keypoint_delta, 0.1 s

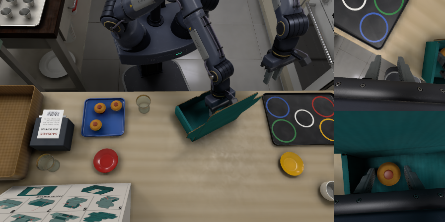R 258 847 364, 19 91 -36, -88 0 -48, 59. L 436 722 470, 12 97 -23, -89 0 -45, 34. Base. Camera 875, 4 91 41, 100 -5 0

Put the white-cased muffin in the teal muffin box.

R499494502 L500500500 B500500500
